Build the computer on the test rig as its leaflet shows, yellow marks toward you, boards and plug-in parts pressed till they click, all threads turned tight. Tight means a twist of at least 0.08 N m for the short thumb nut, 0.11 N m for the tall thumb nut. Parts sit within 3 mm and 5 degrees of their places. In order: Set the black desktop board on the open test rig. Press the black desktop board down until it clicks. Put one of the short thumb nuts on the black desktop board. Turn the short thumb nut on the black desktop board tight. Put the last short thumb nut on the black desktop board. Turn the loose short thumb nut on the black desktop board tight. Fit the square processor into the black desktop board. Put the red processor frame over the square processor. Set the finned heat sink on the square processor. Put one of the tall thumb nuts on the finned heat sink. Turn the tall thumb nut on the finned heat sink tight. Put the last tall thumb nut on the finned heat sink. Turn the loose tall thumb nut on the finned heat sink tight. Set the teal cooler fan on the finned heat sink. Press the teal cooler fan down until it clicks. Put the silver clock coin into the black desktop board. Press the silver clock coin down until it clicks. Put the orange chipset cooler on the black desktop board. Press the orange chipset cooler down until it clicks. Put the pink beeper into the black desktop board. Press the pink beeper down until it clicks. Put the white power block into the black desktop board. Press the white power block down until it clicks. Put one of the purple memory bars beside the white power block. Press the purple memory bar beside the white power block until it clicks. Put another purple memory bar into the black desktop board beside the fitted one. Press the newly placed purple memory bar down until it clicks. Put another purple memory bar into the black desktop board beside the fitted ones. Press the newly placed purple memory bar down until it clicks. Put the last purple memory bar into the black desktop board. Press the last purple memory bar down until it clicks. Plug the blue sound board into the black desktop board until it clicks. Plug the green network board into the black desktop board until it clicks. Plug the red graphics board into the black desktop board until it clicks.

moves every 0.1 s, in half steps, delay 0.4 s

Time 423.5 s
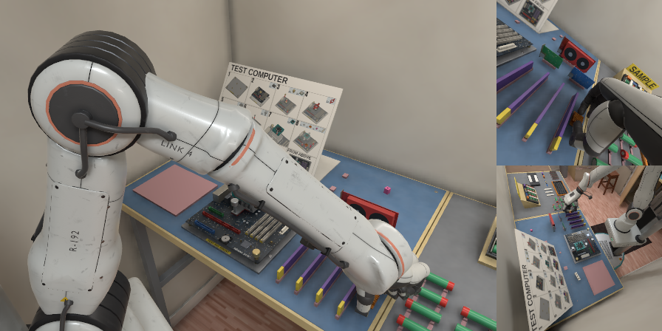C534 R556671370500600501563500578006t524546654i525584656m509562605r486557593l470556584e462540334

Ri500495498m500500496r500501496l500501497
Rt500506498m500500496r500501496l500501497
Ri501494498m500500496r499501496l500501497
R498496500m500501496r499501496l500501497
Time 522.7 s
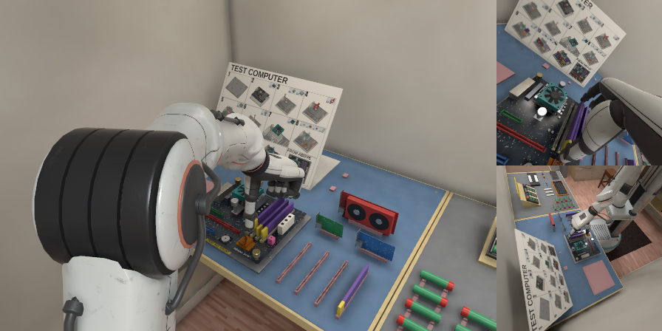C534 R505655424499600500562501579090t521492677i522641678m509564589r486561579l469559573e477548302

hold
R500502498
hold
Rt501515503i500485503
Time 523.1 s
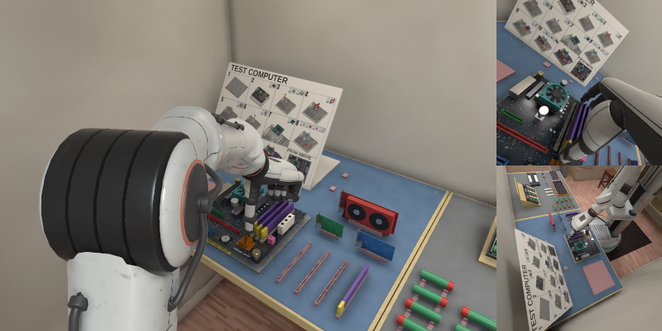C534 R505658425500600500562500579090t521491677i522641678m509564589r486561579l469559573e476548303

R500500498t500505501i500495501
R500498498t500499500i500501500
Rt500499500i500501500
R499498496t500499500i500501500
Rt500499500i500501500
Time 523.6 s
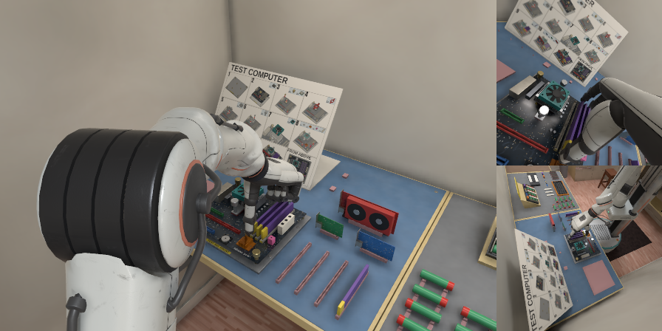C534 R505658425500600500562500579091t521490676i521642678m509564589r486561579l469559573e476548303

R499494496t500496499i500504499m500499502r500499502l500499502
R500480498i500505499m500499508l500498505
R500464498m500499508r500497508
R500462498i500501500m500500509r500498506l501498508
R498468498m500500508
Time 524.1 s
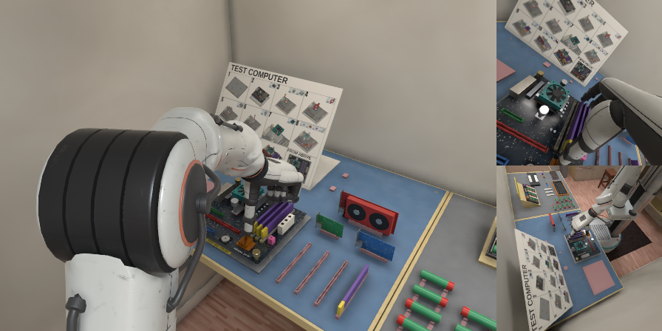C534 R505658424500600500562500579096t521487676i521646677m509563590r486561580l469559573e476548302

R498482498r500500503l501499505
Rm500500504r500500503
R500498498r500500503l501500502
Rr500500503
